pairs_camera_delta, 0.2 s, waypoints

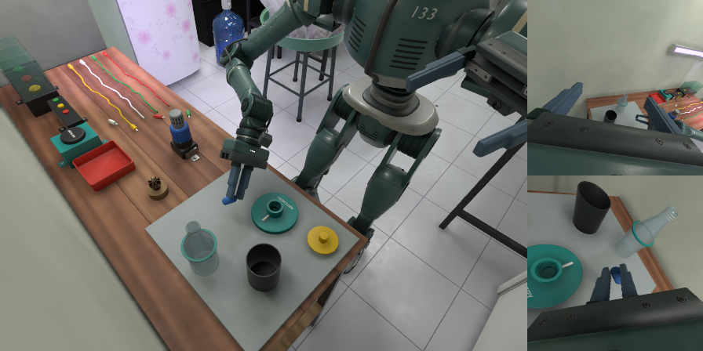R -67 43 714, -25 97 -2, -72 -19 -66, 18. L 216 -77 350, -91 41 0, -33 -74 59, 110. Base. Camera 683, 1 -64 -77

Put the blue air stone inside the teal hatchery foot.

R: position x=+22 y=-11 z=+8 rotation rx=-11.8 ry=+21.1 rz=-8.5 grip=-4 | L: rotation rx=+0.0 ry=+0.0 rz=-0.1 | base forward=+0 left=+0 turn_left=+0.0
